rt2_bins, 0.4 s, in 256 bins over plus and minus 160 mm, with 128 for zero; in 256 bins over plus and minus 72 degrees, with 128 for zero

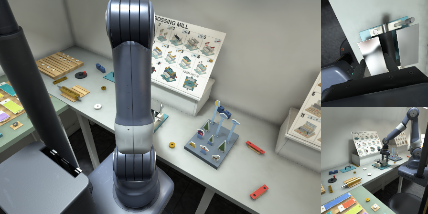R 323 191 76, 0 0 -100, 100 1 0, 54. Base. Camera -195 -220 702, 65 37 -66, 54 -84 5

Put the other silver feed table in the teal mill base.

0 128 127 125 128 128 128 152 128 128 128
